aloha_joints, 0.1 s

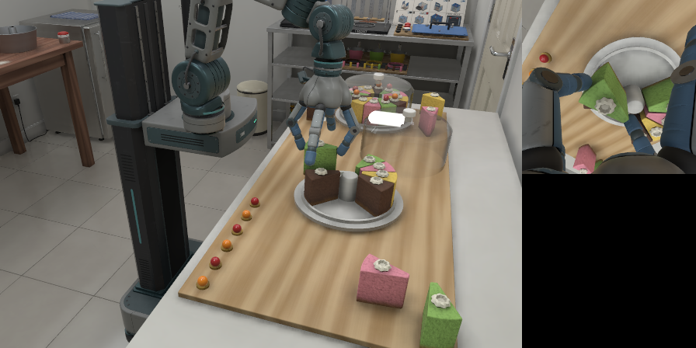R joints 68 -60 5 111 12 62 -19, 453 -240 142, 1 -10 -99, 100 0 1, 69, tips 0 -44 157, 119 0 143, 0 44 157, -114 0 145. Torso joints 586. Base. Camera 619 -1132 574, -28 82 -49, 95 33 0
[1.179, -1.047, 0.095, 1.931, 0.216, 1.082, -0.327, 0.43, 0.000, -0.044, 0.157, 0.119, 0.000, 0.143, 0.000, 0.044, 0.157, -0.114, 0.000, 0.145, 0.586, 0.000, 0.000, 0.000]

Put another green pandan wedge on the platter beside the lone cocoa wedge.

[1.220, -1.069, 0.095, 2.039, 0.147, 0.908, -0.273, 0.34, 0.000, -0.043, 0.157, 0.119, 0.000, 0.143, 0.000, 0.042, 0.157, -0.115, 0.000, 0.145, 0.586, 0.000, 0.000, 0.000]
